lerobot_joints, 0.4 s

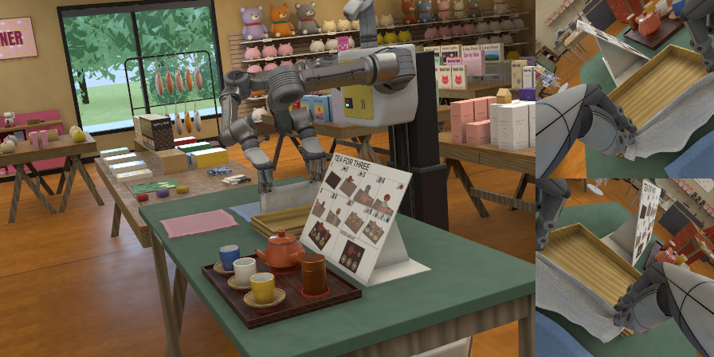R joints 83 40 -102 91 -61 31 131, 525 21 129, 0 -4 -100, -8 100 -4, 0, tips 16 38 135, 25 54 136, 9 55 135, -11 52 132. L joints 92 13 -102 109 -88 94 20, 340 20 131, -1 -5 -100, -6 -100 5, 0, tips 17 -42 134, 27 -54 136, 7 -50 135, -11 -51 131. Torso joints 790. Base. Camera 1190 1856 593, -34 -92 -21, -92 37 -11
{"right_j1.pos": 82.5, "right_j2.pos": 40.0, "right_j3.pos": -101.9, "right_j4.pos": 91.3, "right_j5.pos": -61.1, "right_j6.pos": 31.0, "right_j7.pos": 131.3, "right_grip.pos": 0, "right_thumb_x.pos": 16.4, "right_thumb_y.pos": 38.2, "right_thumb_z.pos": 135.5, "right_index_x.pos": 25.1, "right_index_y.pos": 54.1, "right_index_z.pos": 135.7, "right_middle_x.pos": 9.0, "right_middle_y.pos": 55.1, "right_middle_z.pos": 135.4, "right_ring_x.pos": -11.3, "right_ring_y.pos": 51.6, "right_ring_z.pos": 131.6, "left_j1.pos": 91.9, "left_j2.pos": 13.1, "left_j3.pos": -102.1, "left_j4.pos": 109.1, "left_j5.pos": -87.6, "left_j6.pos": 94.4, "left_j7.pos": 19.6, "left_grip.pos": 0, "left_thumb_x.pos": 17.2, "left_thumb_y.pos": -42.3, "left_thumb_z.pos": 133.5, "left_index_x.pos": 27.2, "left_index_y.pos": -54.5, "left_index_z.pos": 135.9, "left_middle_x.pos": 7.0, "left_middle_y.pos": -50.2, "left_middle_z.pos": 135.0, "left_ring_x.pos": -11.5, "left_ring_y.pos": -51.0, "left_ring_z.pos": 131.5, "t1.pos": 789.8, "forward.pos": 0.0, "left.pos": 0.0, "turn_left.pos": 0.0}

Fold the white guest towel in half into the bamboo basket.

{"right_j1.pos": 85.1, "right_j2.pos": 33.6, "right_j3.pos": -104.6, "right_j4.pos": 87.4, "right_j5.pos": -62.3, "right_j6.pos": 30.2, "right_j7.pos": 136.0, "right_grip.pos": 0, "right_thumb_x.pos": 23.4, "right_thumb_y.pos": 84.3, "right_thumb_z.pos": 111.5, "right_index_x.pos": 18.8, "right_index_y.pos": 30.2, "right_index_z.pos": 123.7, "right_middle_x.pos": 5.6, "right_middle_y.pos": 42.9, "right_middle_z.pos": 128.2, "right_ring_x.pos": -11.3, "right_ring_y.pos": 52.3, "right_ring_z.pos": 131.5, "left_j1.pos": 89.9, "left_j2.pos": 18.3, "left_j3.pos": -104.2, "left_j4.pos": 114.5, "left_j5.pos": -92.1, "left_j6.pos": 91.2, "left_j7.pos": 20.4, "left_grip.pos": 0, "left_thumb_x.pos": 22.2, "left_thumb_y.pos": -79.4, "left_thumb_z.pos": 113.5, "left_index_x.pos": 18.2, "left_index_y.pos": -30.4, "left_index_z.pos": 124.1, "left_middle_x.pos": 5.1, "left_middle_y.pos": -39.6, "left_middle_z.pos": 128.7, "left_ring_x.pos": -11.5, "left_ring_y.pos": -51.1, "left_ring_z.pos": 131.5, "t1.pos": 789.9, "forward.pos": -0.1, "left.pos": -0.1, "turn_left.pos": 0.0}
